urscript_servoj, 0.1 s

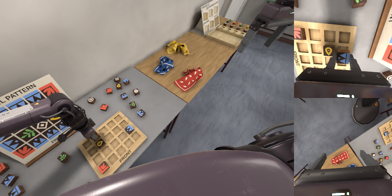R joints -3 143 -5 90 -80 53 94, 395 -500 1283, 0 0 -100, 0 100 0, 110. L joints 78 47 -106 104 -68 -14 85, 421 201 874, 0 0 -100, 87 50 0, 39. Torso joints 814. Base. Camera 125 -22 1515, 56 -17 -81, -28 -96 0
servoj([-0.0554, 2.4941, -0.0859, 1.5655, -1.3979, 0.9235, 1.6375]) # right
rq_move(0) # right
servoj([1.3686, 0.8208, -1.8462, 1.8079, -1.1835, -0.2367, 1.4796]) # left
rq_move(165) # left
set_torso([0.814])
set_base([0.000, 0.000, 0.0000])

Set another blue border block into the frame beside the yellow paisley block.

servoj([-0.0559, 2.4955, -0.0859, 1.5641, -1.3986, 0.9250, 1.6362]) # right
servoj([1.3593, 0.8112, -1.8638, 1.7891, -1.1575, -0.2421, 1.4680]) # left
rq_move(188) # left
set_base([0.000, 0.000, -0.0002])
